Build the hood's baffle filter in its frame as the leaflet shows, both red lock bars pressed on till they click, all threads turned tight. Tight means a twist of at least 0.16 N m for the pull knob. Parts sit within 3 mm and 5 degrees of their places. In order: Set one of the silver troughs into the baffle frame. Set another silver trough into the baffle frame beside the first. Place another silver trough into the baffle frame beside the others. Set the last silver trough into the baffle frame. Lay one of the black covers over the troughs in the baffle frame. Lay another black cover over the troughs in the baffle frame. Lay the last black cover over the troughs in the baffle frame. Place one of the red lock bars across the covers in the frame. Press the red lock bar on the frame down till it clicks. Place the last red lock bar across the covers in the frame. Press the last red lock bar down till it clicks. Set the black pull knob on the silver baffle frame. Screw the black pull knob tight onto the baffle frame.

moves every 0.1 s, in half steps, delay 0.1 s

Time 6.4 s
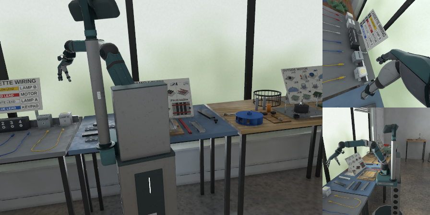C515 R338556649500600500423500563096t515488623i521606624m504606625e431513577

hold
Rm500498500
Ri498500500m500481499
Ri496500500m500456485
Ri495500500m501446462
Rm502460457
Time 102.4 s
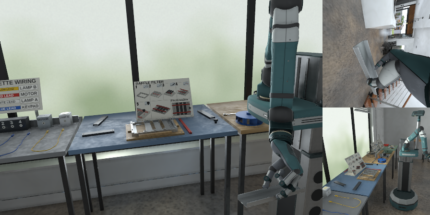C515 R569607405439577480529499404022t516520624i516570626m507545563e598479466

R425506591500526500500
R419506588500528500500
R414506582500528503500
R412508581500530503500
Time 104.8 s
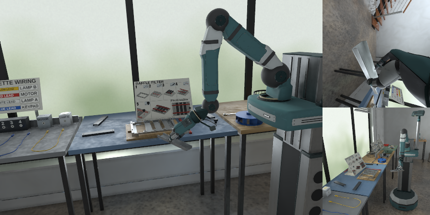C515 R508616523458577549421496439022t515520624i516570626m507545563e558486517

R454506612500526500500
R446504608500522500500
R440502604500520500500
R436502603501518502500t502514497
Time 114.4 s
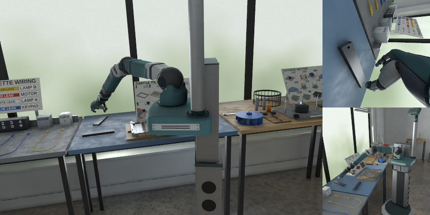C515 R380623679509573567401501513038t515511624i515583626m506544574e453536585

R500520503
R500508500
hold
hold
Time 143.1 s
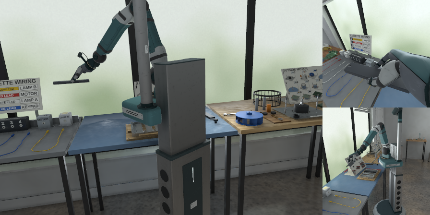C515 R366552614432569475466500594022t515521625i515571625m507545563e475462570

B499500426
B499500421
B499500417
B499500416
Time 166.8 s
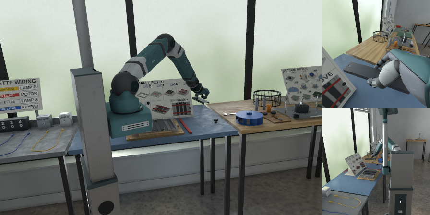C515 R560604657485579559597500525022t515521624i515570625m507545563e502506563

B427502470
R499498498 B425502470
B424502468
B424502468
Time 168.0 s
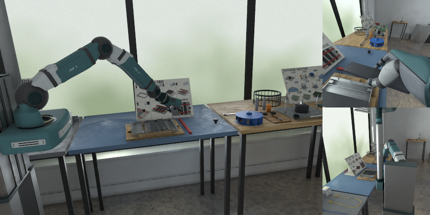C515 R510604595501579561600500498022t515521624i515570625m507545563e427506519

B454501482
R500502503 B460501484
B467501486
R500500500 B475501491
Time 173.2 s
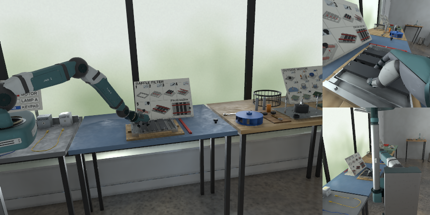C515 R464632619494580560598494518022t516521625i515570625m507545563e400527537

hold
R500502500500500500500
hold
Rt499510498i501490498
Rt500503499i501497499
R497500500t500499500i500501500
Rt500497500i500503500
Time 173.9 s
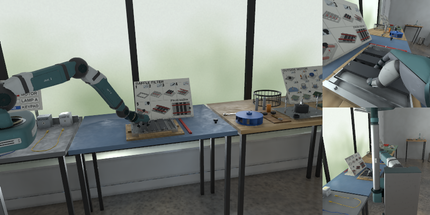C515 R464632618494580560598494518023t516520624i515571625m507545563e400527537

R500496500t500495500i500504500
R500480500t500495500i500506500m500499505
R498462501t499498500i500504500m500500506
R489446506500498500500m500500506
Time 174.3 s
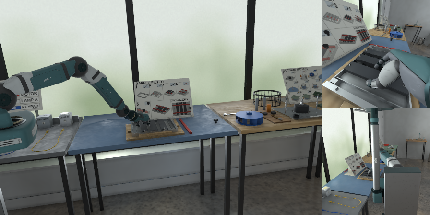C515 R463630619494580560598494518030t516515624i515577626m507544566e400526537

R478440515501496502500m500500506
R454456535501494504500t500501500i500499500
R429478552501490507500m500500503
R420494560499488508500
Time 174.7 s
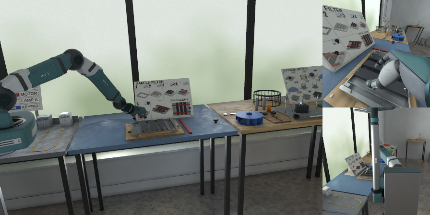C515 R454620625489579560597496522030t515516624i515577626m507544573e395517538

R424498556499490506500
R440498543501492504500m500500501
R455500531501494504500
R475500517
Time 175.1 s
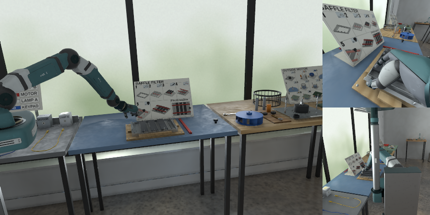C515 R443620633484579560596499527030t515516624i515577626m507544574e390517541

hold
hold
hold
B500500496
B500500483
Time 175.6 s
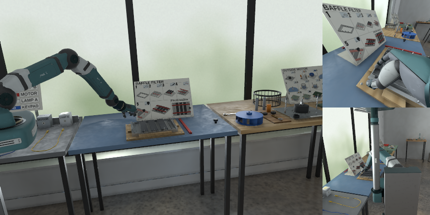C515 R441620635482578560596500528030t515516624i515577626m507544574e389517542

R502500499 B500500463
R503500497 B500500446
R503500497 B500500437
R502498499 B500500435
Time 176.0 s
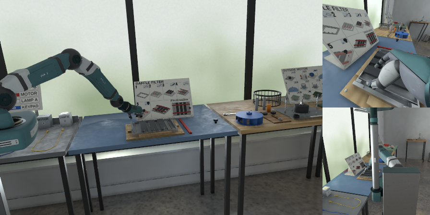C515 R459620621489578561598500517030t515516624i515577626m507544574e398517533

B500500441
B500500453
B500500472
R498500501 B502500490
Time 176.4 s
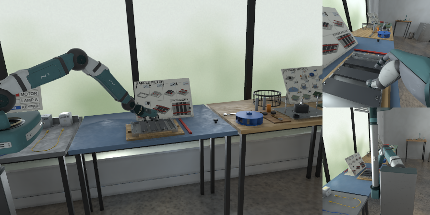C515 R481619599499578562600500502030t515516624i515577626m507544574e407517523

R497500503 B510500500
B522500502
B535500501
B546500500
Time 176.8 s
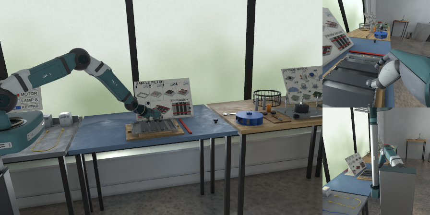C515 R484619599499578562600500501030t515516624i515577626m507544574e410517524

B556500500
B562500501
B567500501
B569500501
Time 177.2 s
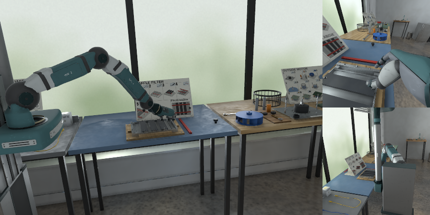C515 R509619603499578562600500502030t515516624i515577626m507544574e438517529

B568500501
B564500501
B559500500
B551500500
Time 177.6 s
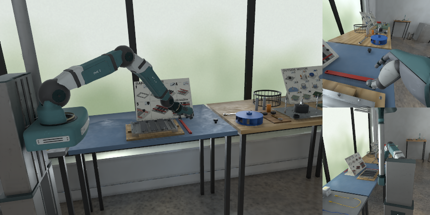C515 R536620608499578562600500502030t515516624i515577626m507544574e465517533

B541500500
B529500500
B516500500
hold
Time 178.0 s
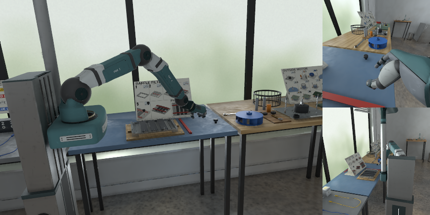C515 R552620611499578562600500502030t515516624i515577626m507544574e477517535

hold
hold
hold
hold
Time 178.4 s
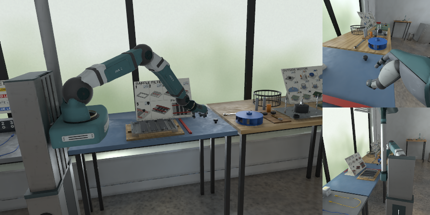C515 R552619611499578562600500502030t515516624i515577626m507544574e477517535

R486500511500498500500t500505500i500495500
R470500527500494500500
R455500544500490500500t500505500i500495500
R446500554500488500500t500501500i500498500
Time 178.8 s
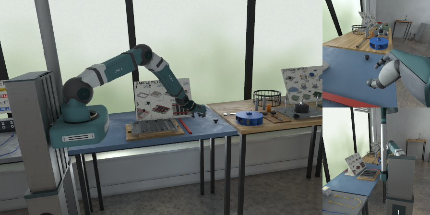C515 R548620614497578562600500505024t515520624i515573626m507544574e475517537

R437500559500486500500t500505499i501494499m500500499
R434504561500486500500t500502500i500499500m499500500
R440512556501488502500t500504499i500495499m500500499
R452522546501490502500t500500501i500501500m500500501
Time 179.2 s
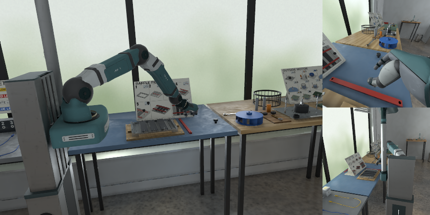C515 R535620626491578561599500514018t515524624i516569625m506544574e470518543

R473530527t500499500
R488530510
R497520500
hold
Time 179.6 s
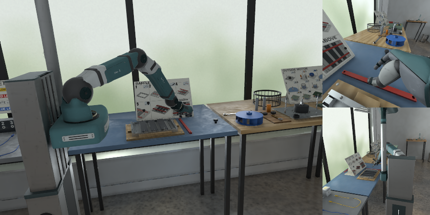C515 R530626631489578561599501517019t515523624i516570625m506544575e470522545

hold
R500498500
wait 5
R500516500
R500534500502500499500
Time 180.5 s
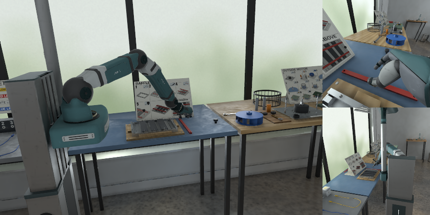C515 R530626631489578561599500517019t515523624i516570625m506544575e470523545

R499546498
R499546498
R499540498
R499532498
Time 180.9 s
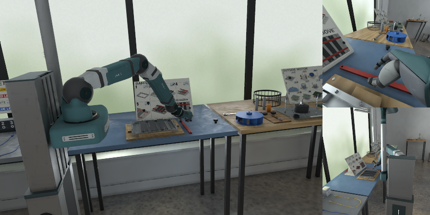C515 R530635631489578562599500517019t515523624i516570625m506544575e471530547

R500518500
hold
hold
Rt499504500i499497500
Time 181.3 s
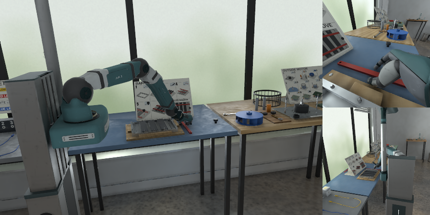C515 R530638631489578562599500517019t516523624i516570625m506544575e471533547

hold
Rt500504500i500496500
Rt500504500i500496500
Ri500496500
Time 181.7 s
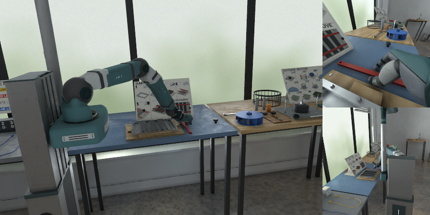C515 R530638631489578562599500517013t516527624i515566625m506544575e471533547

Rt499503500i500496500
Rt499503500i500496500
Rt499504500i500496500
Rt500504500i501495500
